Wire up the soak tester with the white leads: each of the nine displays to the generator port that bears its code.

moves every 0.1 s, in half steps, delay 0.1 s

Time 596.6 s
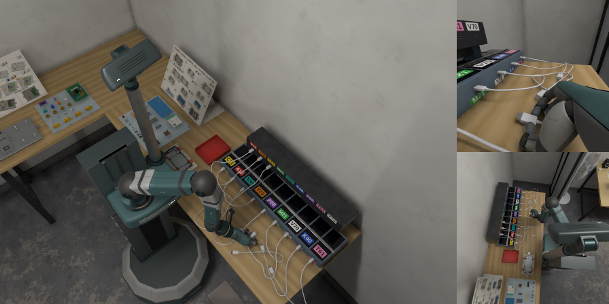C555 R519927420554574539559500419005t518532606i518560607m507545564e471802422

hold
Rt500498500
hold
hold
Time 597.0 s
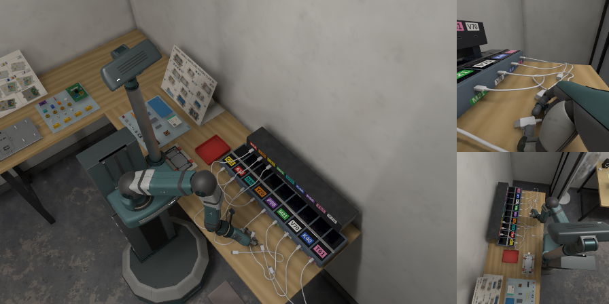C555 R519927420554574539559500419011t518528607i518564607m507545565e471802422

R500502500t500501500m500499503
Ri500501501m500499505
R500502500m500500506
Ri499501500m500500504
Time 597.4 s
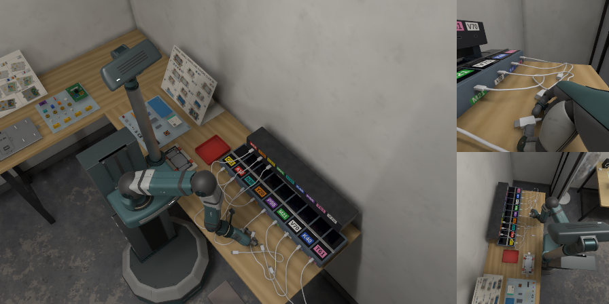C555 R519927420554574539559500419010t518528607i518564607m507544567e471802422

Rt499500500
hold
hold
R499504498t498497500i499504501m500500501
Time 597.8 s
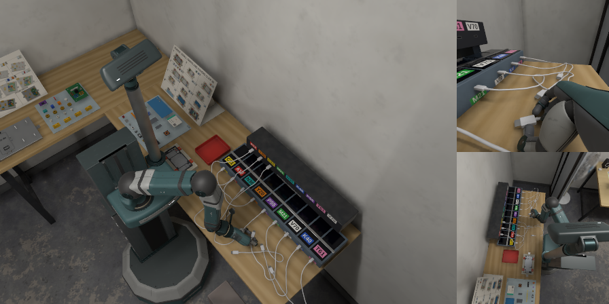C555 R519927420554574539559500419011t518529606i518565607m507544571e471802422

Rt498496500i499505501m500500503
Rt498496500i499505501m499500504
Rt498496500i499505501
R501504502m499500503
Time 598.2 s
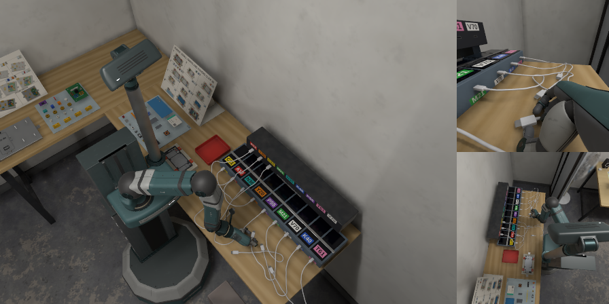C555 R519927420554574539559500419014t517526606i517567607m506543573e471802421

R504504505
R506504508500498500500i500501500m501500500
R509504508t500503500i500496499m501500498
R508504506500498500500t501507499i501492498m501500497
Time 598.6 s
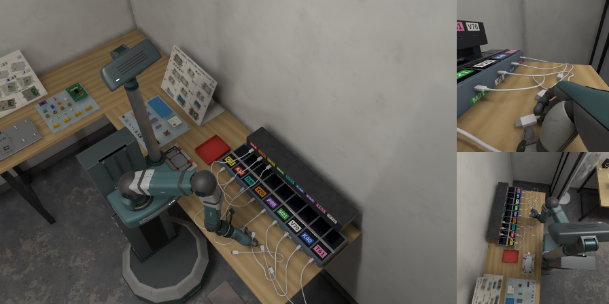C555 R520927420554574539559500419017t516524605i517570607m506543576e471802422

Rt501508498i501491497m500500497
Rt501507499i501494498m500500497
R501502502t500496501i499505502m500500502
Rt500494503i499507503
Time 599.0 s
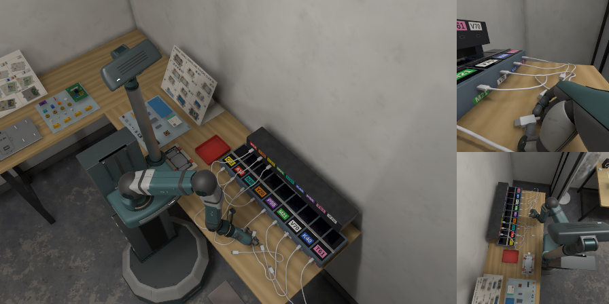C555 R521927421554574540560500420008t517530604i518563606m506543572e471802422

Rt500492503i499507503
Rt500502501i500502501
hold
hold
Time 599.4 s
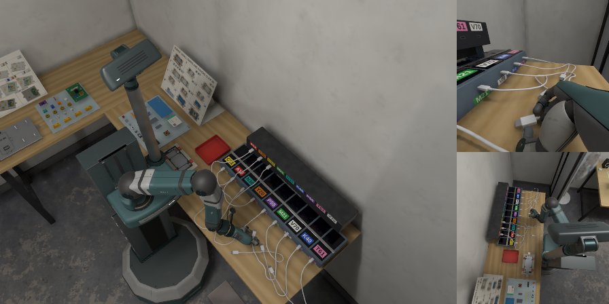C555 R521927421554574540560500420015t518525607i517568608m507543574e471802422

Rt499504500
Rt499504500
hold
hold
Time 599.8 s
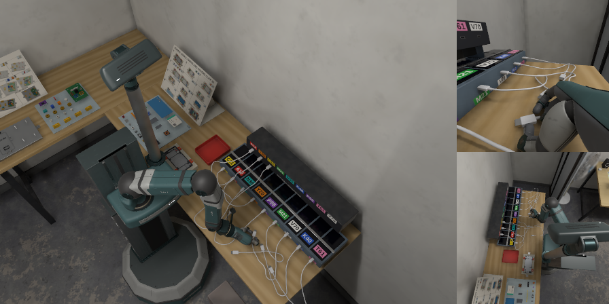C555 R521927421554574540560500420010t518531607i518568608m507543574e471802422

hold
hold
Rt499497500
Rt500500499i500496499m500500499
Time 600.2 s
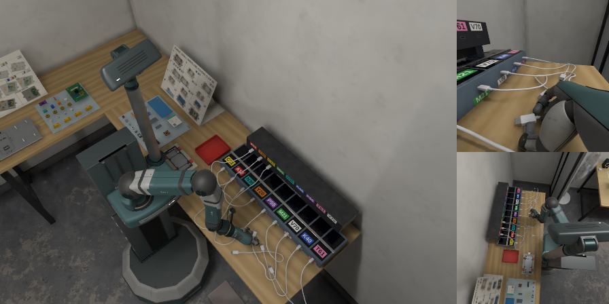C555 R521927421554574540560500420008t518532606i518568608m507543574e471802422

Rt500504498i501493498m500500497
Rt500507497i501491497
Rt500507497m500500497
Rm500500497
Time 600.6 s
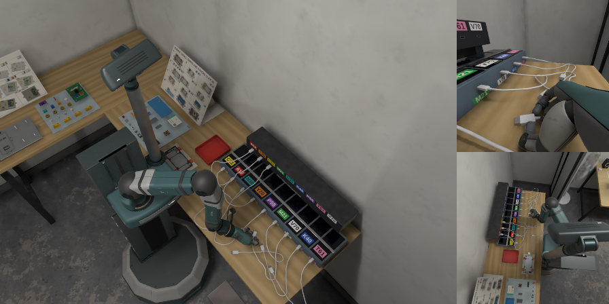C555 R521927421554574540560500420005t518533605i518564607m507543572e471802422

R500498500i501494498m500500497
R500490500t501505498i501494498m500500497
R500482500t501504499m500500497
R500480500t500502499i500497499m500500497
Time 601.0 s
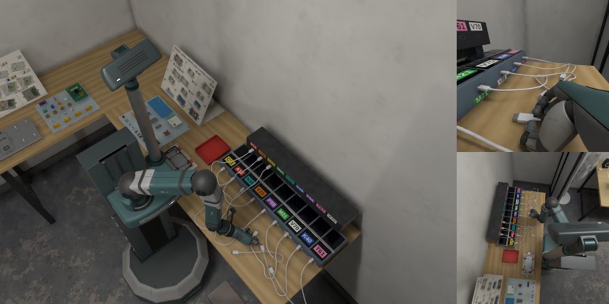C555 R521926421554574540560500420003t518535605i518563606m507543568e471801423

R500482500t500501500i500498500m500500497
R500488500t500501499m500501498
Rt500502499
Ri501497499m500501499
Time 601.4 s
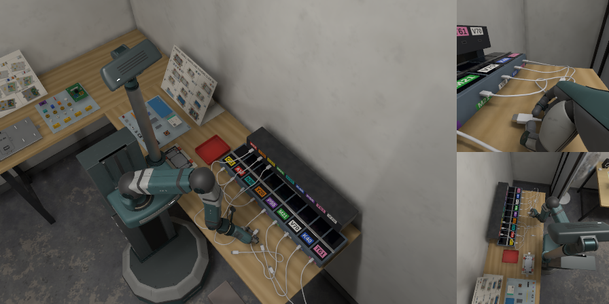C555 R521923421554574540560500420003t518535606i518562607m507543565e469798423

Rm500501499
hold
R500502500t500503499
R503506500
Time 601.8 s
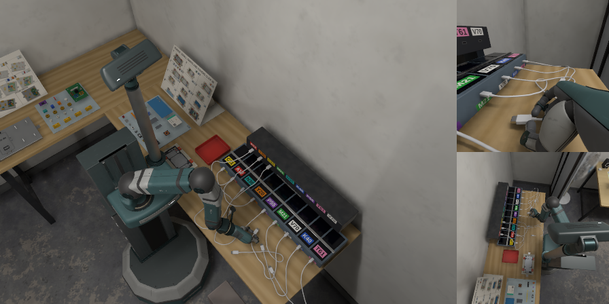C555 R521923421554574540560500420003t518535605i518562607m507545563e469798423

R506510501
R507514502i500497499
R507516502
R506514501
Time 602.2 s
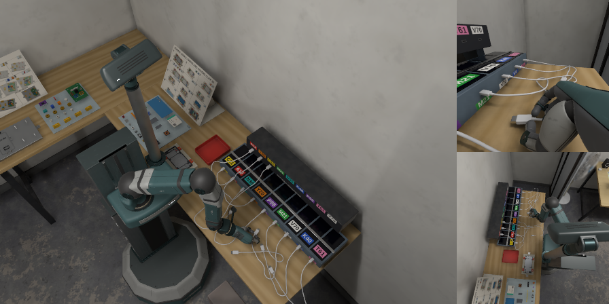C555 R522925422554574540560500420003t518535605i518562607m507545563e470800423

R504508502500500500500
hold
hold
R499500498
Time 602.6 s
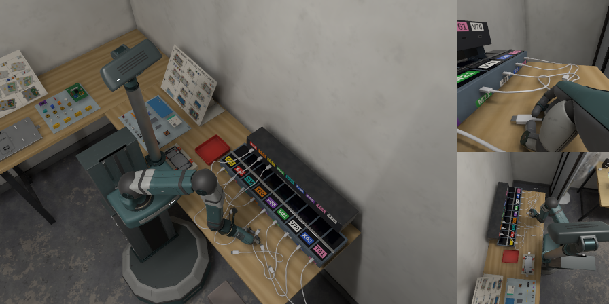C555 R523927422554574540560500420003t518535606i518562607m507545563e471802423

hold
Rt500501500i500498499m500500501
Rt500495501i500503500m500499505
Rt499490502i499509500m500499509
Rt499488501i499511500m500501507
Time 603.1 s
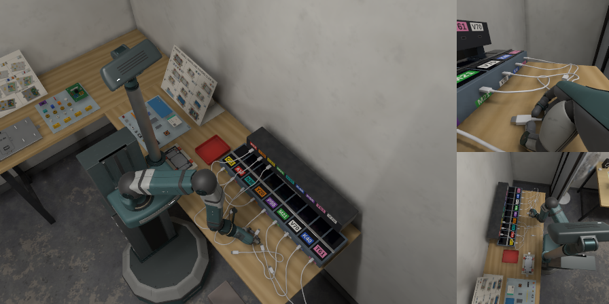C555 R523927422554574540560500420005t518533606i518563607m507544566e471802423

Rt499490501m500500506
hold
Rt500497499
hold
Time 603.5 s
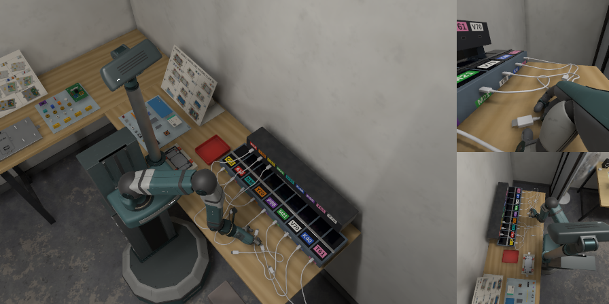C555 R523927422554574540560500420021t517522607i517573607m507544574e471802423

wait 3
R500498500
R498494501
R497488503498498501500
R493480504495496507500
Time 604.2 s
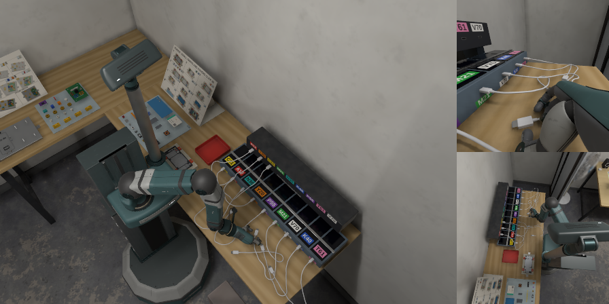C555 R522926422553574540560500420022t517521606i517573607m507544574e471801423

R485472504492492509500
R482470507492492509500
R484476505492492509500
R491484505495494507500
